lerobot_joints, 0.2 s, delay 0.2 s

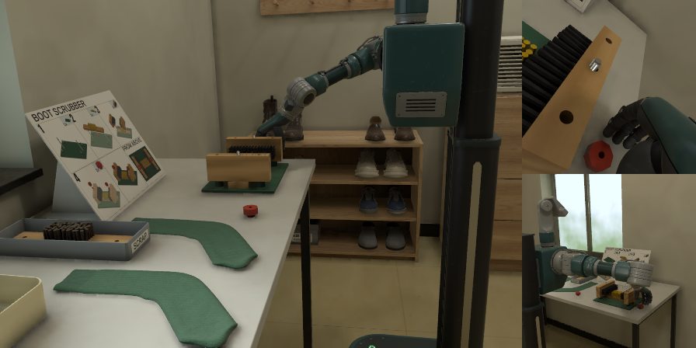R joints 84 84 -106 124 43 -49 61, 456 -307 791, 0 0 -100, 100 -4 -1, 46, tips 15 16 124, 21 78 126, 4 77 125, -12 78 122, -28 80 109. Torso joints 601. Base. Camera 122 1235 1176, 22 -94 -27, -97 -22 -5
{"j1.pos": 83.9, "j2.pos": 84.5, "j3.pos": -106.2, "j4.pos": 124.0, "j5.pos": 43.0, "j6.pos": -49.0, "j7.pos": 61.3, "grip.pos": 48, "thumb_x.pos": 15.0, "thumb_y.pos": 16.3, "thumb_z.pos": 124.2, "index_x.pos": 20.6, "index_y.pos": 77.5, "index_z.pos": 125.5, "middle_x.pos": 3.7, "middle_y.pos": 77.3, "middle_z.pos": 125.5, "ring_x.pos": -12.3, "ring_y.pos": 78.0, "ring_z.pos": 121.7, "little_x.pos": -27.9, "little_y.pos": 79.8, "little_z.pos": 109.3, "t1.pos": 601.5, "forward.pos": 0.0, "left.pos": 0.0, "turn_left.pos": 0.0}

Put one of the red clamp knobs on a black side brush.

{"j1.pos": 83.0, "j2.pos": 84.0, "j3.pos": -106.5, "j4.pos": 123.5, "j5.pos": 41.8, "j6.pos": -48.2, "j7.pos": 62.2, "grip.pos": 32, "thumb_x.pos": 15.1, "thumb_y.pos": 24.2, "thumb_z.pos": 124.8, "index_x.pos": 20.6, "index_y.pos": 68.7, "index_z.pos": 125.5, "middle_x.pos": 3.7, "middle_y.pos": 68.5, "middle_z.pos": 125.5, "ring_x.pos": -12.3, "ring_y.pos": 69.3, "ring_z.pos": 121.7, "little_x.pos": -27.9, "little_y.pos": 71.2, "little_z.pos": 109.3, "t1.pos": 601.5, "forward.pos": 0.0, "left.pos": 0.0, "turn_left.pos": 0.0}
